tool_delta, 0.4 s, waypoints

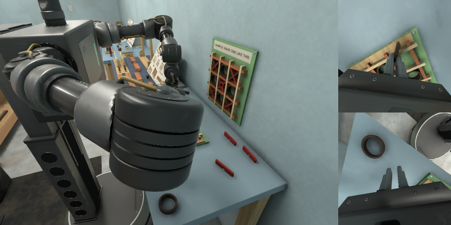R -34 502 382, 0 100 1, -90 -1 44, 15. L -1 502 802, -1 100 0, 91 1 -42, 7. Base. Camera 563, -2 55 83, 100 3 0

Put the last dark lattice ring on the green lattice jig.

R562458500500500500499 L480536501500500502493 B500500500
